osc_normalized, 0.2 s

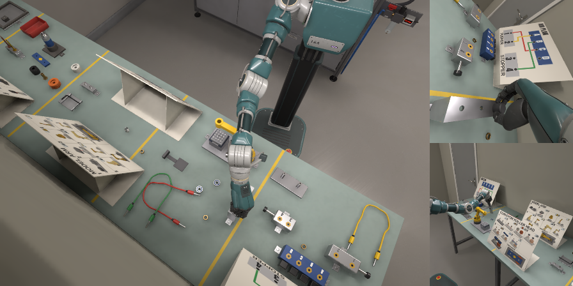R 798 -124 119, 25 -24 -94, 71 71 1, 17, tips 16 30 124, 23 61 126, 7 62 125, -10 40 60, -21 40 54. Base. Camera 1037 -130 1076, -43 -14 -89, -33 94 0

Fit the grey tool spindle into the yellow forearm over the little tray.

[0.001, 0.002, 0.041, 0.000, 0.000, 0.000, 0.96, 0.000, 0.000, 0.000, 0.000, 0.000, 0.000, 0.000, 0.000, 0.000, 0.000, 0.007, -0.009, -0.005, 0.001, -0.010, 0.000, 0.000, 0.000]
